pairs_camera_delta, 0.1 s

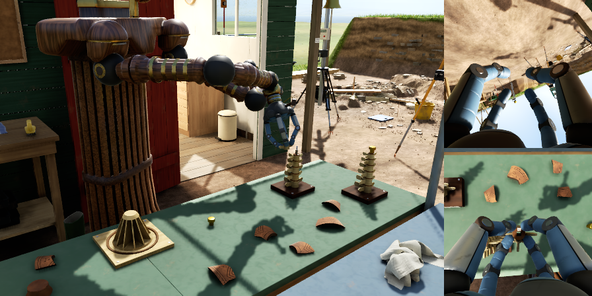R 272 -20 1626, 25 96 -15, -94 28 20, 24, tips 0 -19 177, 20 0 177, 1 25 179, -23 0 178. L 328 -331 2377, 62 46 64, -70 -4 71, 48, tips 0 34 179, 34 0 179, 0 -34 179, -34 0 179. Base. Camera 769, 0 -95 -33

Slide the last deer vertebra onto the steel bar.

R: position x=+37 y=-24 z=+38 rotation rx=+3.8 ry=-3.4 rz=+0.8 grip=-15 thumb thumb_x=+0 thumb_y=+5 thumb_z=-3 index index_x=-11 index_y=+2 index_z=-6 middle middle_x=-1 middle_y=-15 middle_z=-8 ring ring_x=+10 ring_y=+4 ring_z=-5 | L: position x=-1 y=+1 z=+0 rotation rx=+0.0 ry=+0.0 rz=+0.0 grip=+1 thumb thumb_x=+0 thumb_y=+0 thumb_z=+0 index index_x=+0 index_y=+0 index_z=+0 middle middle_x=+0 middle_y=+0 middle_z=+0 ring ring_x=+1 ring_y=+0 ring_z=+0 | base forward=+0 left=+0 turn_left=+0.0
